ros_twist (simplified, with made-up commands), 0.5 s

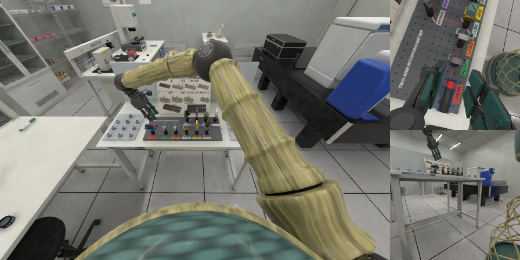R 785 176 1035, -4 -42 -91, -99 10 0, 41. Base. Camera 131 -8 1539, 70 -8 -71, -12 -99 0

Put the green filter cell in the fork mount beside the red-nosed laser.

twist: {linear: {x: -0.013, y: -0.238, z: 0.004}, angular: {x: 0.14, y: -0.02, z: 0.00}}
gripper: {position: 0.041}
cmd_vel: {linear: {x: 0.000, y: 0.000}, angular: {z: 0.000}}
